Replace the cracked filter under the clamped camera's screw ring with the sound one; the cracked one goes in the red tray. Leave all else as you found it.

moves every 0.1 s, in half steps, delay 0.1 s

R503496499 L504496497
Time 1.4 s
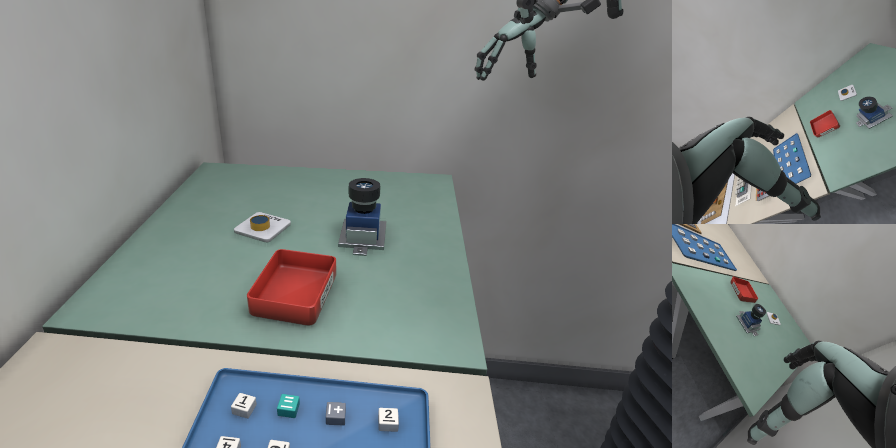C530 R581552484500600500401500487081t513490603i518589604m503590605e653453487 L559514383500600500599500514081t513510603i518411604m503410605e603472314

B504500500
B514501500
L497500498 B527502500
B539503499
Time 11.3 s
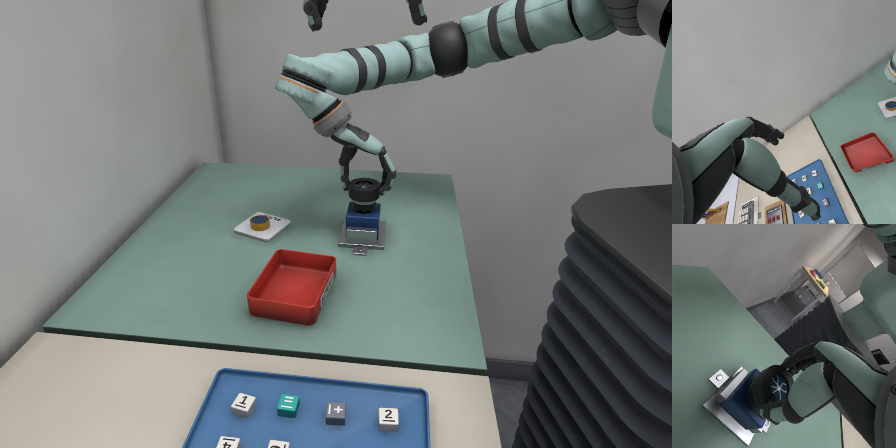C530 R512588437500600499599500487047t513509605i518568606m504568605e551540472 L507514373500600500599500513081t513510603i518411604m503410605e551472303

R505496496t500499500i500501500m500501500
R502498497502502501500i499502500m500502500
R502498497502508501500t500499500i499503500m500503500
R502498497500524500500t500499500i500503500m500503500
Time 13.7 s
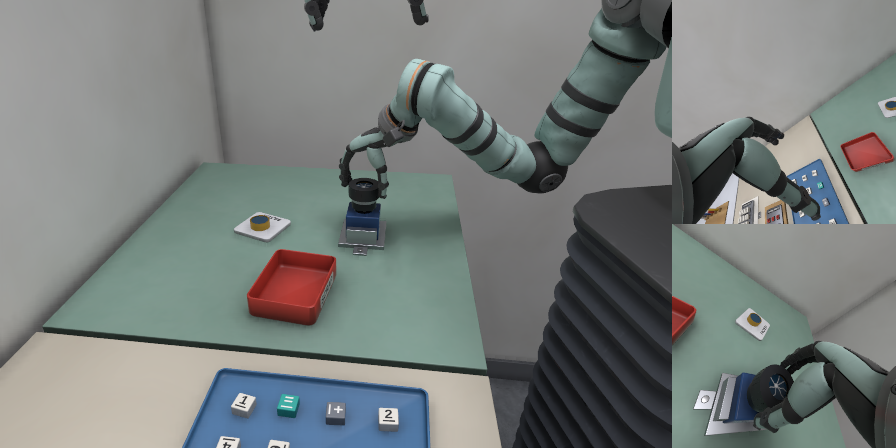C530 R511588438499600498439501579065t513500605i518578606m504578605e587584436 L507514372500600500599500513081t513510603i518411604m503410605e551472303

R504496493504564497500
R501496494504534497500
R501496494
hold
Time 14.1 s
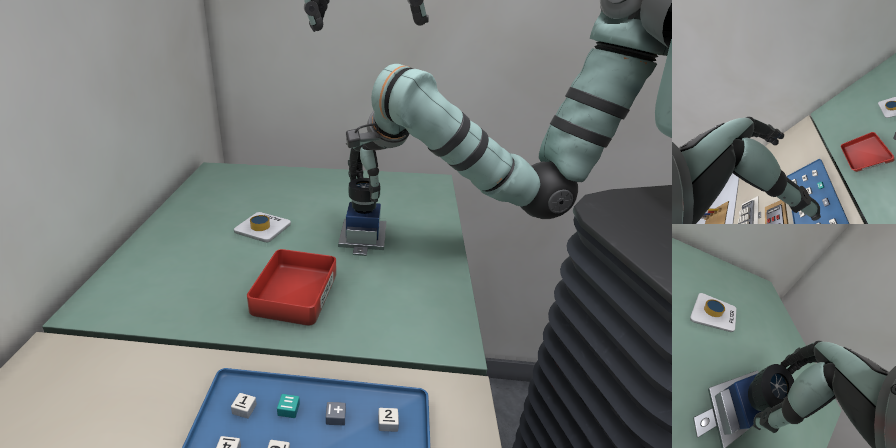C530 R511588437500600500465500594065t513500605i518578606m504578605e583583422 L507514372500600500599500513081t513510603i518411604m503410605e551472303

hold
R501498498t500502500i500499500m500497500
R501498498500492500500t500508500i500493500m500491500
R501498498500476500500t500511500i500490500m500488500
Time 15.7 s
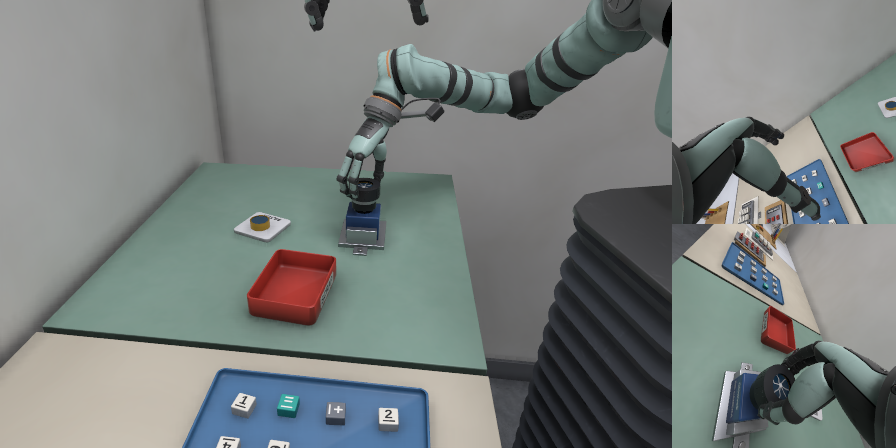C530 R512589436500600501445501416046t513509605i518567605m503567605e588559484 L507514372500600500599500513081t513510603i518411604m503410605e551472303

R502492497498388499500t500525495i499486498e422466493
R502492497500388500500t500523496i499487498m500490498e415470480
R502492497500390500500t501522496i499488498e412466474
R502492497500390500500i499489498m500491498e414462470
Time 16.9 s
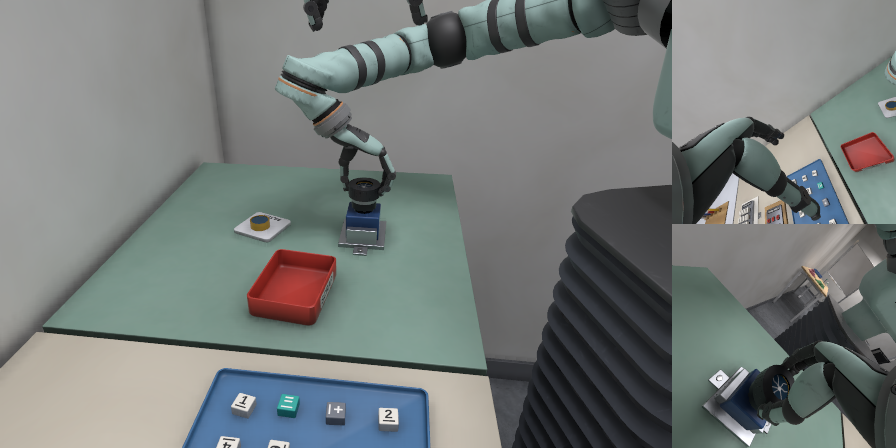C530 R512588437501600500599499487046t514508604i518567605m503567606e549534474 L507514372500600500599500513081t513510603i518411604m503410605e551472303

hold
hold
Re499512493
Re503524490
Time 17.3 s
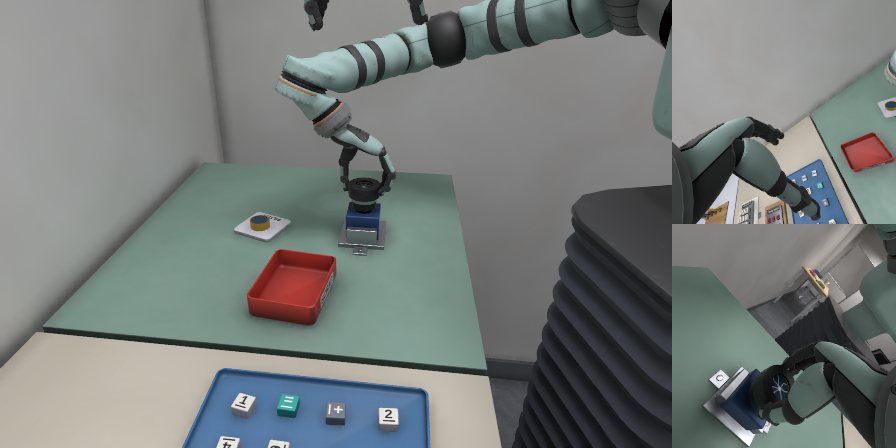C530 R512588437500600499599499487046t514508604i518567605m503567606e549535473 L507514373500600500599500513081t513510603i518411604m503410605e551472303

Rt499524496i499487498e504526489
R503492495t499511499i500494499m500495499
R503492495500502500500t500499500i500501500m500500501e500512491
R502494497m500501500
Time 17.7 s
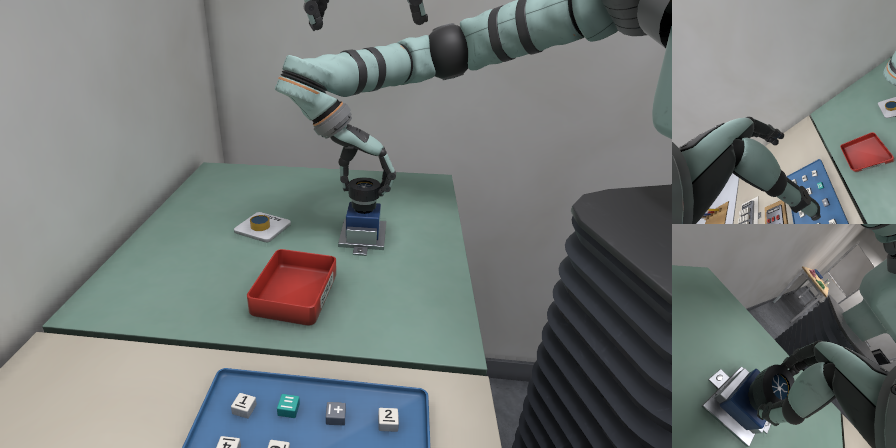C530 R512588437501600499599499486048t514507605i518568605m503568606e551540472 L507514373500600500599500513081t513510603i518411604m503410605e551472303

R502496497502504501500t500499500i500502500m500502500
R502498497502516501500t500499500i500502500m500502499
R501498498499534502500t500497500i500503500m500503500
R503498499499558502500t499493500i500508500m500509500
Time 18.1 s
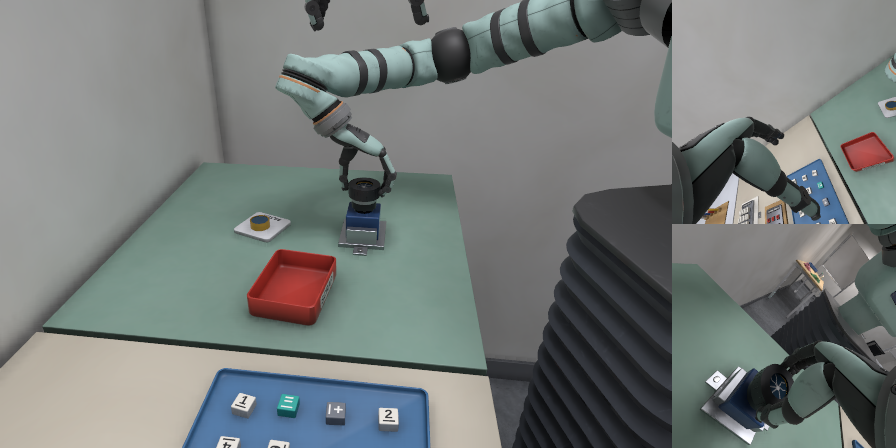C530 R512588436500600499596500473053t514505605i518571605m503570606e552542473 L507514372500600500599500513081t513510603i518411604m503410605e551472303

R503496499500582500500t499494500m500508500
R503496499500598500500t499497500e553544520
R501498498500606500500m500502499
R501498498500608500500t500501500
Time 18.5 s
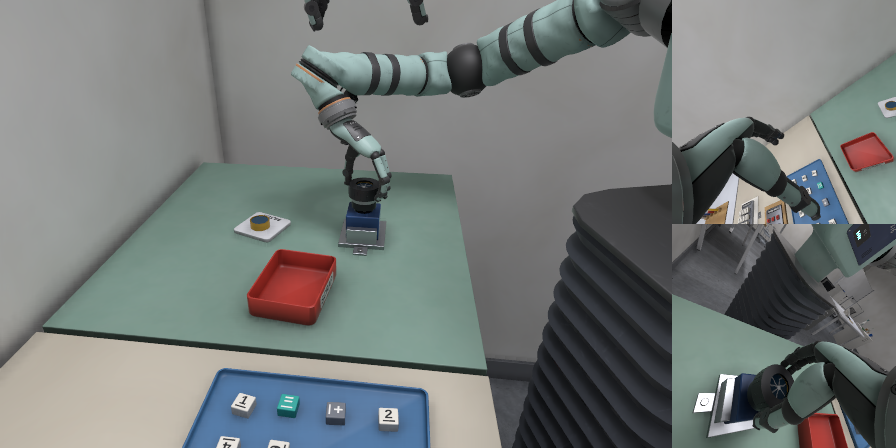C530 R512588436500600500554500416065t513500605i518578605m503578606e564551478 L507514373500600500599500513081t513510603i518411604m503410605e551472303

R502496497500608500500e578546520
R502496497499608502500
R501498498499608502500e580540508
R501496498500608500500e574536498
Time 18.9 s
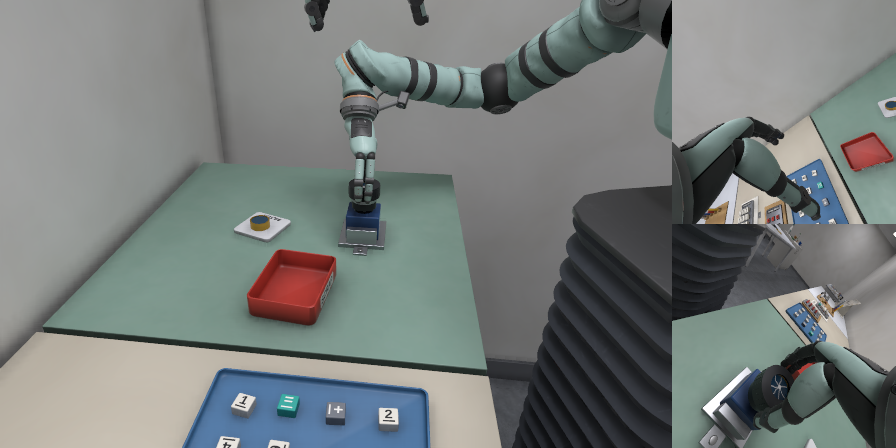C530 R511588436500600500473500404065t513500605i518578605m503578605e582560482 L507514372500600500599500513081t513510603i518411604m503410605e551472303

R503496499500608500500
R501498498502608501500e551536482
R501498498502608501500e534546464
R502498497502608501500
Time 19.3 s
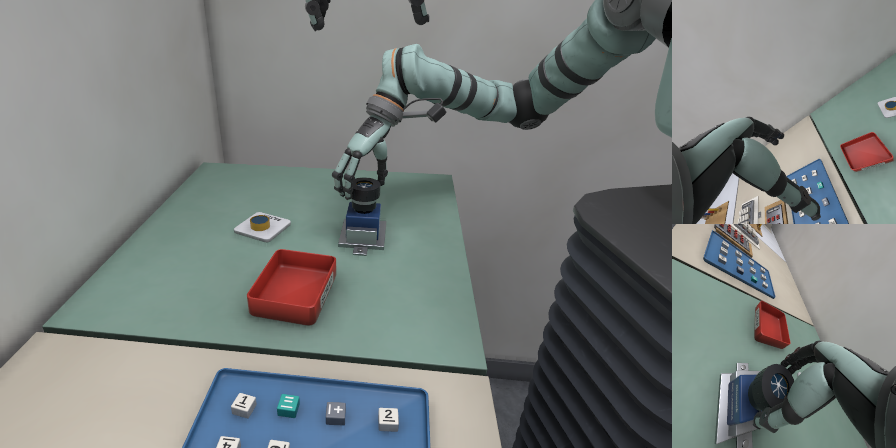C530 R511588437500600500410501456065t513500605i518578605m503578605e594568477 L507514372500600500599500513081t513510603i518411604m503410605e551472303

R502498497502608501500e499552431
R502498497502610501500
R502498497502610501500
R502496497503608499500
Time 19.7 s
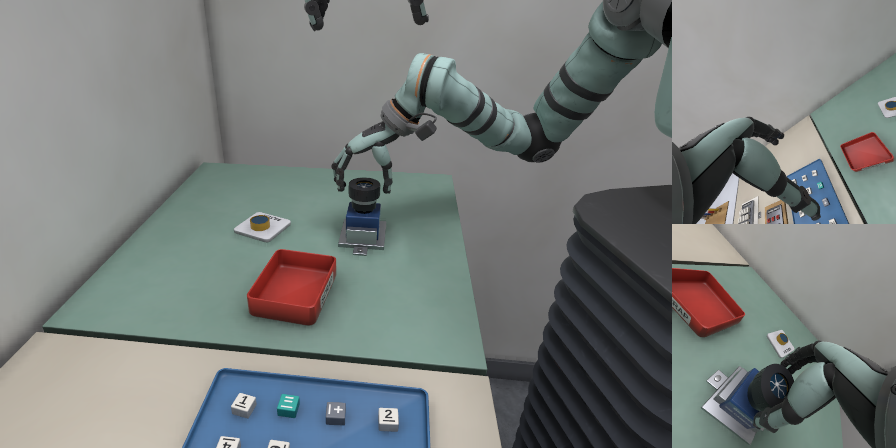C530 R511588437500600499408500538065t513500605i518578605m503578605e592580458 L507514372500600500599500513081t513510603i518411604m503410605e551472303

R502496497503608499500
R502498492504596497500
R503498490504576497500
R504496493504548497500
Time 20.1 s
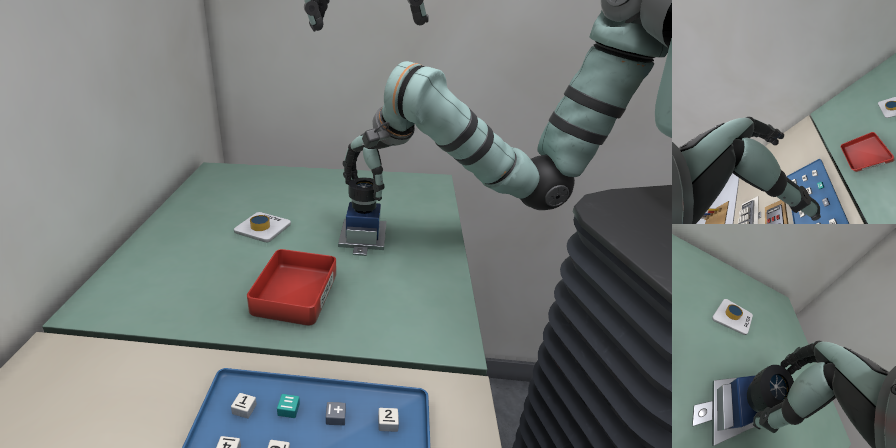C530 R511588437500600499457501590065t513500605i518578605m503578605e585584426 L507514372500600500599500513081t513510603i518411604m503410605e551472303

R503496495504518497500
R500494496503502499500
R501496498
Ri499499500m500499500
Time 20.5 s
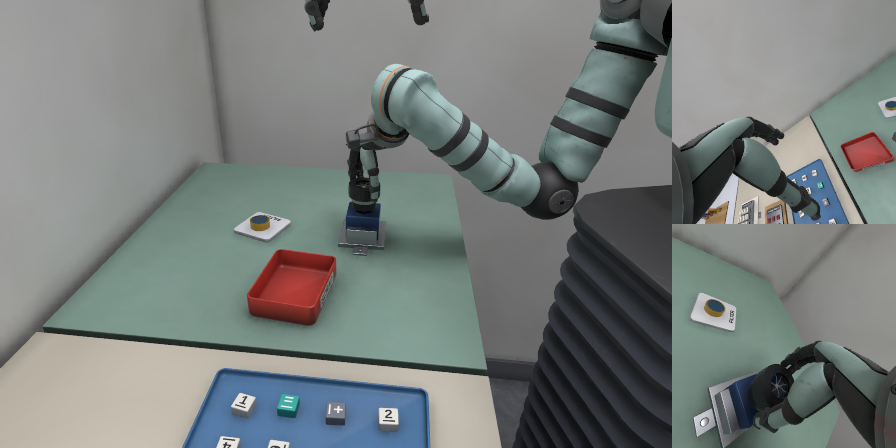C530 R511588437500600500465500594065t513500605i518578605m503578605e583583422 L507514372500600500599500513081t513510603i518411604m503410605e551472303

Rt500506500i499494500m500494500
R501496498500498500500t500512500i500488500m500488500
R501496498500484500500t500512500i500488500m500488500
R501498498500464500500t500503500i500498500m500499500e512506552
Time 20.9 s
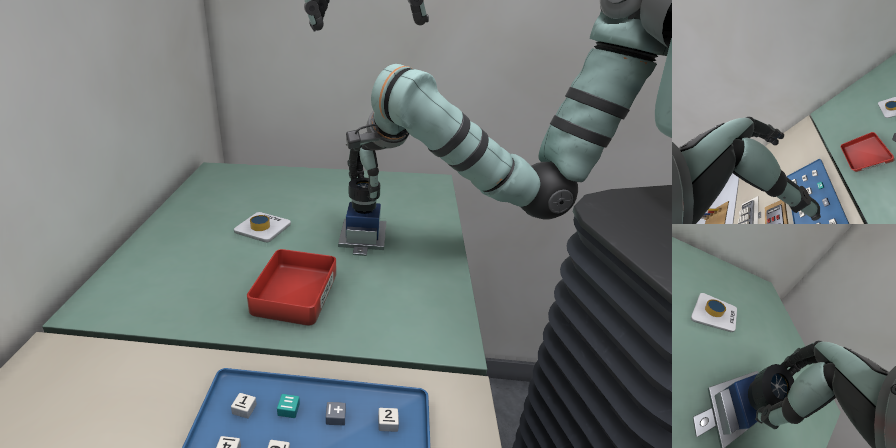C530 R511588437500600500460500591049t513507605i518569605m503569605e584584424 L507514372500600500599500513081t513510603i518411604m503410605e551472303

R501496498500442500500t500512499i500495499m500500499
R501496498500418500500t501523497i500487499m501496499e528496627
R502498501500402500500t501529494i500482497m501492498
R502498501498392499500i499484498
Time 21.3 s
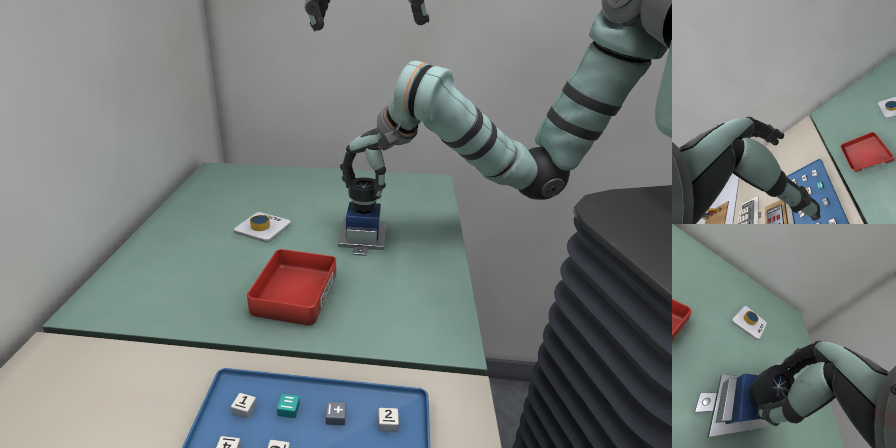C530 R511588436500600501416499554047t514509605i518568605m504569605e590582450 L508514372500600500599500513081t513510603i518411604m503410605e551472303

R500498500498388499500t501531492i499480496m500489498
R500496500498388499500
R500496500498390499500e510436590
R500496500497390501500
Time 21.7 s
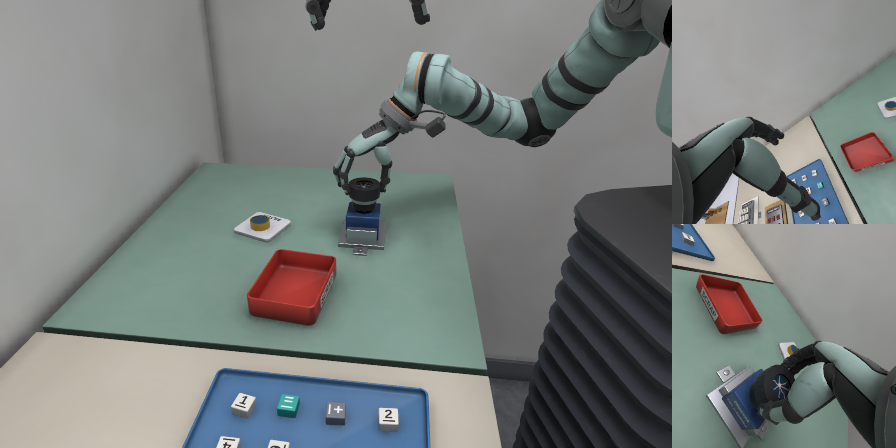C530 R511588436501600501404501472046t514509604i518567605m503568605e594568477 L507514373500600500599500513081t513510603i518411604m503410605e551472303

R501496498497390501500e476452544
R500496500500390500500t501528494i499483497m500491499e455462523
R498496499500390500500t501526495i499484498
R499494497498390499500t500525495i499485498m501492499e425466500
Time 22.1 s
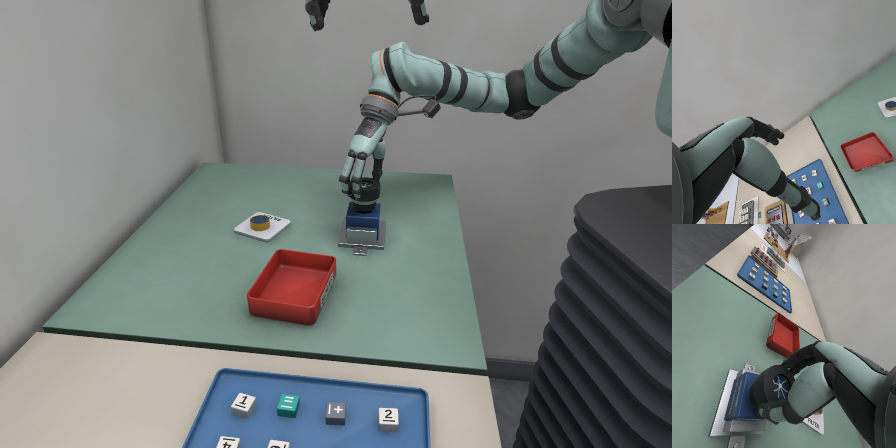C530 R512588436500600501457501410046t514509605i518567605m503567605e586558484 L507514372500600500599500513081t513510603i518411604m503410605e551472303

R499494497498390499500t499524496i499486498m501493499
R499494497500388500500t499523496
R502494497500388500500t499522496i500487498m500494499e413464472
R502492497500390500500
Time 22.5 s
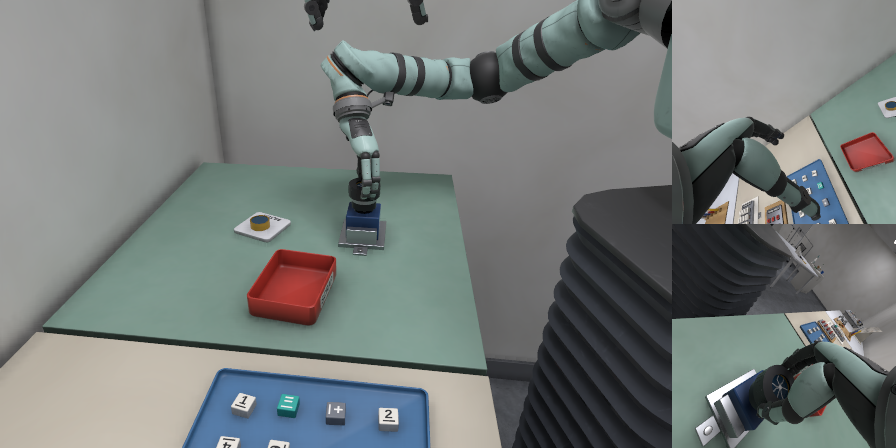C530 R512588437500600500539500408046t514509605i518567605m503568605e568551480 L507514373500600500599500513081t513510603i518411604m503410605e551472303

R500492496500390500500t499525496i499486498m500493499
R500492496502388501500t499527495i499485498e422434471
R500492496501400503500i499485497m501492498e434424479
R500492496500420500500t498528494i499484497e449438481
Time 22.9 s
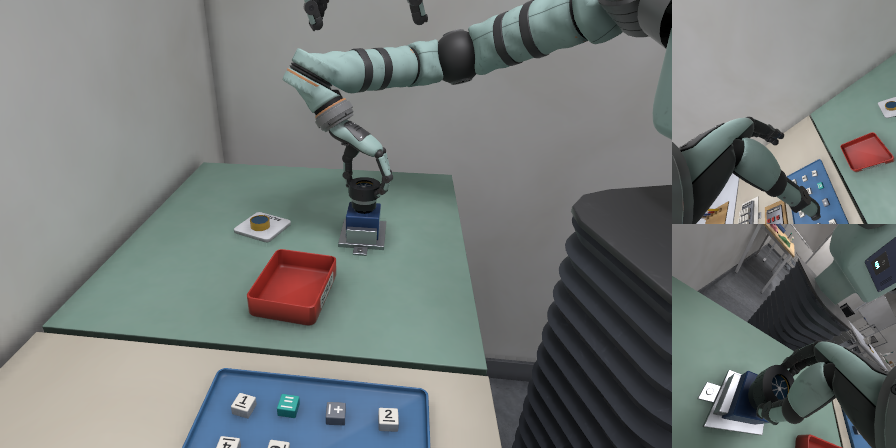C530 R512588437500600500594500465046t515509605i518568605m503568605e553538475 L507514373500600500599500513081t513510603i518411604m503410605e551472303

R502490497500450500500e468464484
R501490494500478500500
hold
R503492495
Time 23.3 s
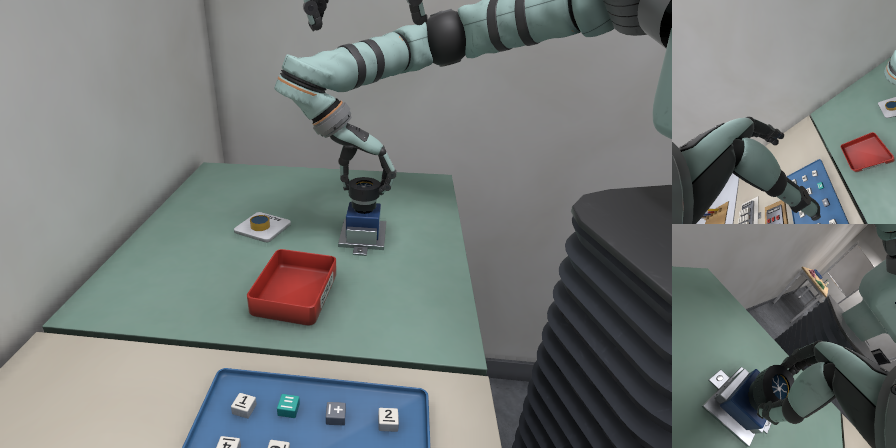C530 R512588437501600500599499487046t514509605i518567605m504568605e549533474 L507514373500600500599500513081t513510603i518411604m503410605e551472303

hold
Rt499526494e498506495
Re502520492
Re504528489
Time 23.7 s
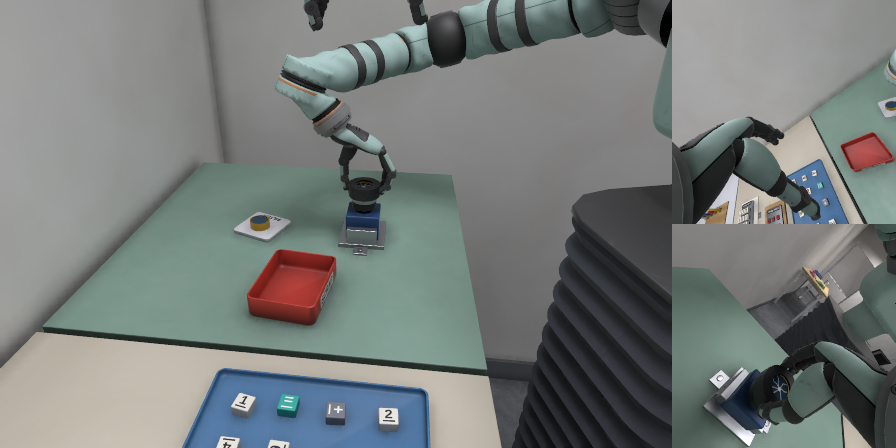C530 R512588437501600500599499487046t514509604i518567605m504568605e550535473 L507514373500600500599500513081t513510603i518411604m503410605e551472303

Rt499517498i499490499m500495499e504526489
R501492494499502502500t500504500i500498500m500499500
R501494494t500499500i500501500m500501500
R503496495502502501500t500499500i500501500m500501500
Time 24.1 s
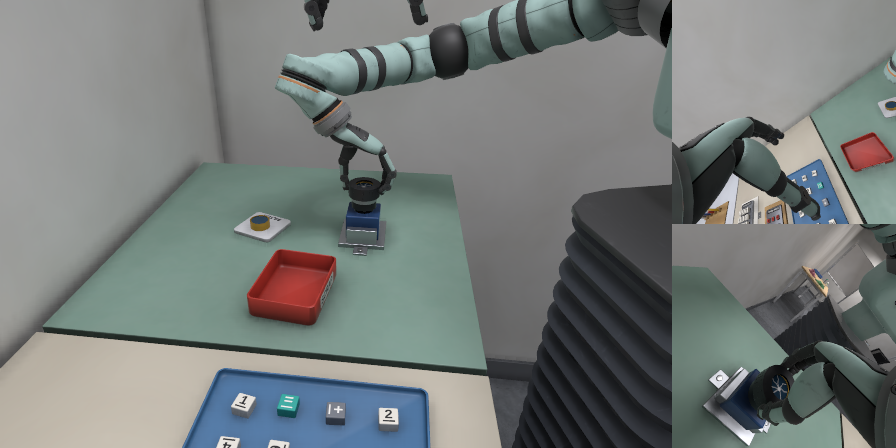C530 R512588437500600499599500486049t514507605i519569606m504569605e551539472 L507514373500600500599500513081t513510603i518411604m503410605e551472303

R502498497502510501500t500499500i500502500m500502500
R500498496500528500500t499499500i500503500m500503500e510520499
R501496498500548500500t499494500i500507500m500507500
R503498499500572500500t499493500i499510500m500508500
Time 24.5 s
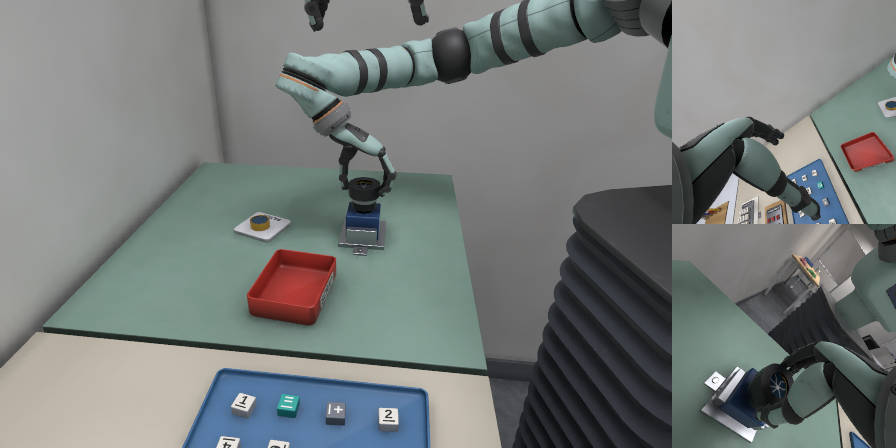C530 R512588436500600500594500466055t514504605i519572606m504572605e553542473 L507514372500600500599500513081t513510603i518411604m503410605e551472303

R503498499500592500500t499495500i499506500m500506500
R504496497500604500500t499499500e562544525
R501496498502608501500i500499500
R501496498501608503500
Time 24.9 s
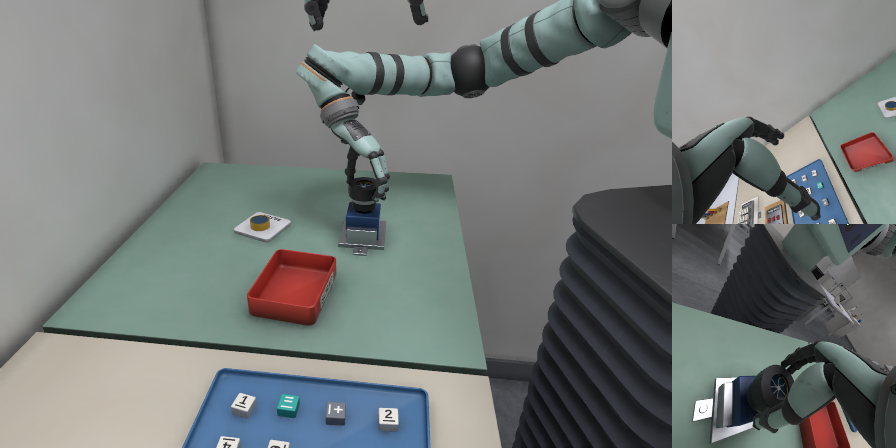C530 R512588436500600500543500410065t513500605i518578606m504578605e567551479 L507514373500600500599500513081t513510603i518411604m503410605e551472303

R501496498499608502500e581542520
R501498498499608502500
R501498498500608500500e575536505
R501496498500608500500
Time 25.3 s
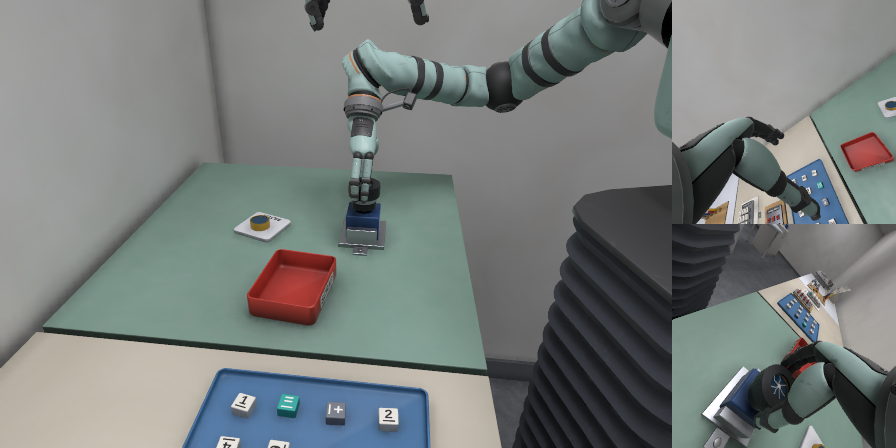C530 R511588437500600501461501408065t513500605i518578606m504578605e584559483 L507514372500600500599500513081t513510603i518411604m503410605e551472303

R502498497499608502500e556534490
R502498497501608503500e541540475
R501498498502608501500e522544460
R501496498502608501500
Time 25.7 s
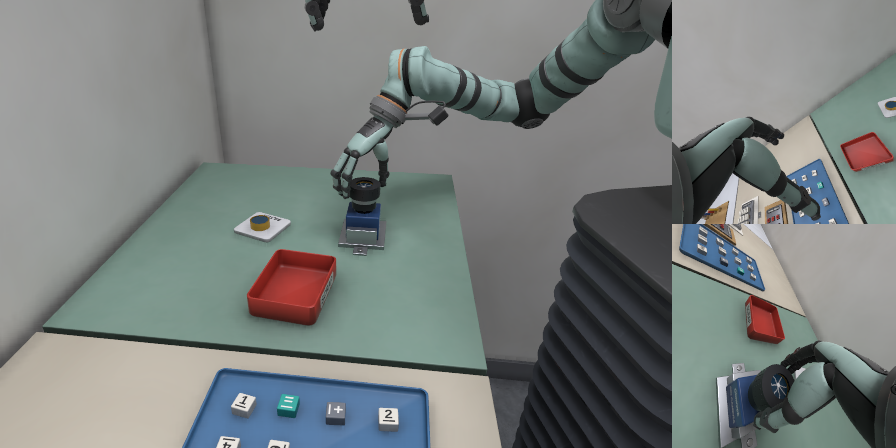C530 R511588437500600500405500468065t513500605i518578606m504578605e594567478 L507514372500600500599500513081t513510603i518411604m503410605e551472303

R502498497502608501500e487558420
R502498497502608501500
R502496497503610499500
R502496497503610499500
